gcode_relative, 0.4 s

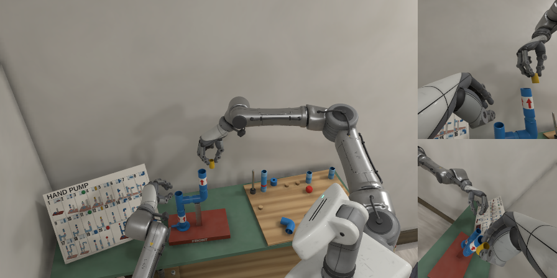R 728 -151 377, 0 1 -100, 53 85 1, 14, tips 16 37 135, 26 67 135, 7 67 136, -11 44 65. L 764 32 299, 26 -76 -59, -76 22 -61, 12, tips 16 -37 134, 26 -64 135, 6 -65 135, -11 -44 71. Base. Camera -209 504 1300, 67 -46 -58, -60 -80 -6

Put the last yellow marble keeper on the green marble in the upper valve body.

T1 G91 G1 X18.4 Y30.4 Z-2.5 A-0.4 B0.1 C0.6 S0.6
T1 M100 (middle) 0.2 -0.9 -0.6
T1 M100 (ring) 0.0 0.3 -1.2
T2 G91 G1 X0.0 Y0.8 Z0.0 A0.0 B0.0 C0.0 S12.1
